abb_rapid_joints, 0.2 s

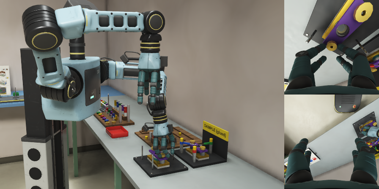R joints -10 132 32 109 -45 90 125, 389 -272 381, 0 0 -100, 0 100 0, 112, tips 19 -66 131, 19 66 131, -19 66 131, -19 -66 131. L joints 89 22 -106 108 -108 70 159, 424 8 77, 19 -8 -98, 37 93 0, 27, tips 18 22 131, 19 -22 131, -19 -21 131, -19 21 131. Torso joints 665. Base. Camera 509 -1156 566, -16 97 -20, 99 16 1
T_ROB_R: MoveAbsJ [-9.8,132.0,31.6,109.3,-45.5,90.4,125.2], vmax, fine, tool0;
T_ROB_R: g_MoveTo 111.7;
T_ROB_R: Set_thumb [18.6,-65.9,131.2];
T_ROB_R: Set_index [18.6,65.7,131.2];
T_ROB_R: Set_middle [-18.6,65.7,131.2];
T_ROB_R: Set_ring [-18.6,-65.7,131.2];
T_ROB_L: MoveAbsJ [88.6,22.4,-106.3,107.8,-108.2,69.6,158.7], vmax, fine, tool0;
T_ROB_L: g_MoveTo 27.4;
T_ROB_L: Set_thumb [18.1,21.7,130.7];
T_ROB_L: Set_index [18.6,-21.9,130.9];
T_ROB_L: Set_middle [-18.6,-21.4,130.7];
T_ROB_L: Set_ring [-18.6,21.0,130.7];
Set_torso [664.6];
Set_base [0.0,0.0,0.0];

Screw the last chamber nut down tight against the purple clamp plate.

T_ROB_L: MoveAbsJ [87.7,21.4,-105.6,107.1,-109.4,72.4,170.7], vmax, fine, tool0;
T_ROB_L: Set_index [18.6,-21.3,130.9];
T_ROB_L: Set_middle [-18.6,-21.5,130.6];
T_ROB_L: Set_ring [-18.6,20.6,130.7];
Set_base [-0.3,0.1,0.0];
